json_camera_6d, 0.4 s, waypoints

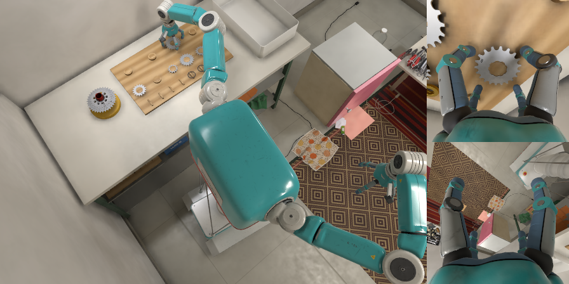R 568 140 1066, 1 37 93, -49 -81 33, 126, tips 0 -73 123, 72 0 123, 0 72 123, -72 0 123. L -217 -539 1614, 2 37 93, -90 42 -15, 95, tips 0 54 123, 54 0 123, 0 -54 123, -54 0 123. Base. Camera 1332, -1 -37 -93
{"right": {"position": [0.568, 0.140, 1.066], "rotation": [-0.873, 0.457, -0.170, -0.487, -0.808, 0.331], "gripper": 0.126, "thumb": [0.000, -0.073, 0.123], "index": [0.072, 0.000, 0.123], "middle": [0.000, 0.072, 0.123], "ring": [-0.072, 0.000, 0.123]}, "left": {"position": [-0.217, -0.539, 1.614], "rotation": [0.445, 0.827, -0.343, -0.895, 0.418, -0.152], "gripper": 0.095, "thumb": [0.000, 0.054, 0.123], "index": [0.054, 0.000, 0.123], "middle": [0.000, -0.054, 0.123], "ring": [-0.054, 0.000, 0.123]}, "base": [0.000, 0.000, 0.000]}

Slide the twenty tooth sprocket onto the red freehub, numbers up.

{"right": {"position": [0.568, 0.140, 1.066], "rotation": [-0.873, 0.456, -0.171, -0.487, -0.808, 0.331], "gripper": 0.126, "thumb": [0.000, -0.073, 0.123], "index": [0.072, 0.000, 0.123], "middle": [0.000, 0.072, 0.123], "ring": [-0.072, 0.000, 0.123]}, "left": {"position": [-0.217, -0.535, 1.624], "rotation": [0.400, 0.847, -0.350, -0.917, 0.376, -0.136], "gripper": 0.095, "thumb": [0.000, 0.055, 0.123], "index": [0.055, 0.000, 0.123], "middle": [0.000, -0.055, 0.123], "ring": [-0.054, 0.000, 0.123]}, "base": [0.000, 0.000, 0.000]}
